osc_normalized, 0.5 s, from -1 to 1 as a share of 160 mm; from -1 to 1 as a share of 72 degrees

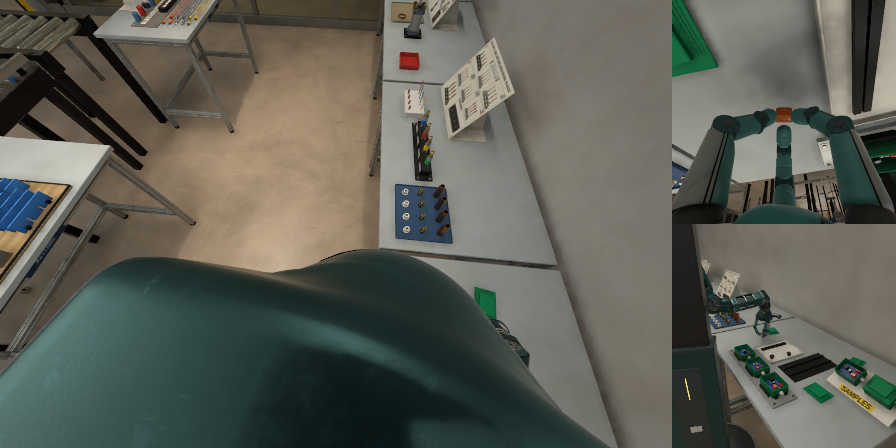R 258 -339 50, 0 17 -98, -86 51 9, 15, tips 0 -18 153, 16 9 152, -9 5 149. Base. Camera 85 26 859, 39 19 -90, 43 -90 0

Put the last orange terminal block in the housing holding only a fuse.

[-0.039, 0.020, 0.022, 0.000, 0.000, 0.087, 1.00, 0.000, 0.000, 0.000, 0.000, 0.000, 0.000, 0.000, 0.000, 0.000, 0.000, 0.000, 0.000]
